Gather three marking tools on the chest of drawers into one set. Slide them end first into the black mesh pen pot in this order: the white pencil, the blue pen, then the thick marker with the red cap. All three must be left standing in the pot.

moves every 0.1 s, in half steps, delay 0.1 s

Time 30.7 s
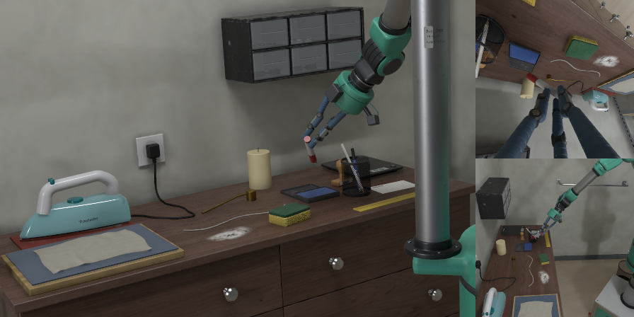C513 R542611747442573537496542410020e604467630

R550474559466538523500
R551476561466538523500
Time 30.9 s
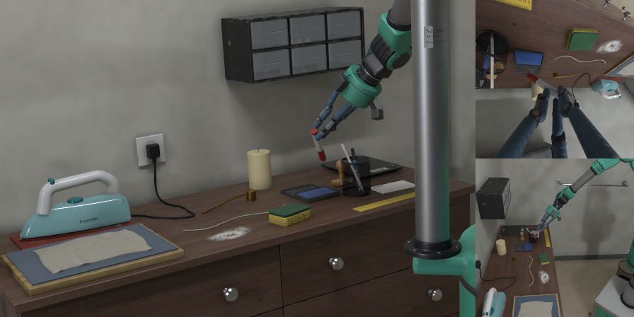C513 R547608754441572536480530407020e608468633

R551478561466538523500
R550480559466538523500
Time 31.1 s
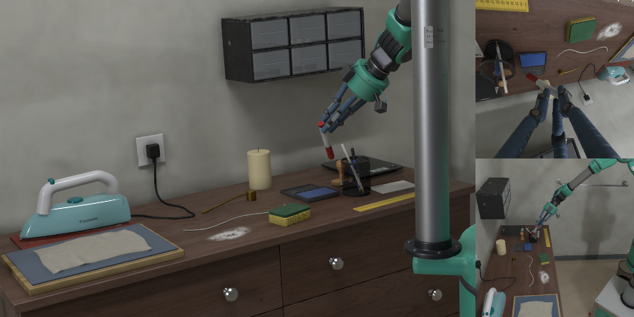C513 R553606760440572535465515408020e611470637

R551482561465538521500
R551484561463538521500
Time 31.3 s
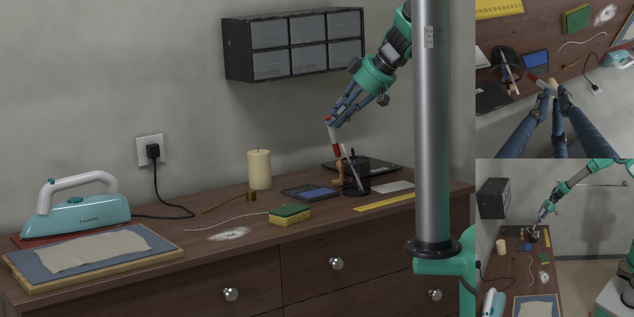C513 R558604767439572534452500412020e614472640

R546488555463536521500
R541492548465536521500
